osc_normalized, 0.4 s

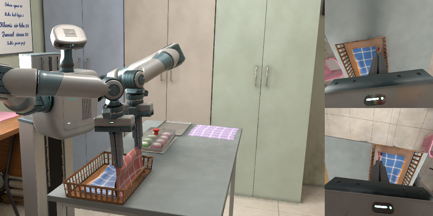R 602 -264 121, 7 5 -100, -94 -34 -8, 2. L 532 -69 123, 8 1 -100, 94 34 8, 2. Base. Camera 1389 -1148 569, -56 80 -21, 82 57 2

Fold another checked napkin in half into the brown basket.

[-0.146, -0.051, -0.061, 0.044, -0.101, 0.000, 0.95, -0.147, -0.053, -0.064, 0.027, -0.103, -0.001, 0.95, 0.000, 0.000, 0.000]
